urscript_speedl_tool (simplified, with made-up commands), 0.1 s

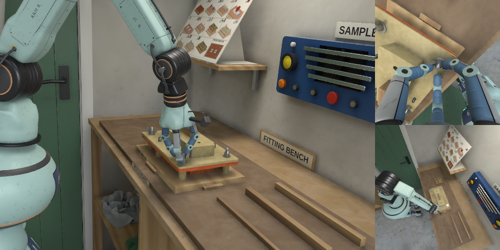R 1 366 946, 13 98 16, -90 18 -41, 22, tips 0 -17 146, 21 8 148, -16 9 147. Base. Camera 475, 2 29 96, 100 -6 0

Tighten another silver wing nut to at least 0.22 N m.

speedl(in_tool([-0.006, -0.010, -0.005, 0.00, 0.00, 1.18]), a=5)
rq_move(241)
set_thumb([0.000, 0.000, 0.000])
set_index([-0.009, -0.001, -0.005])
set_middle([0.000, 0.000, 0.000])
set_base([0.000, 0.000, 0.00])
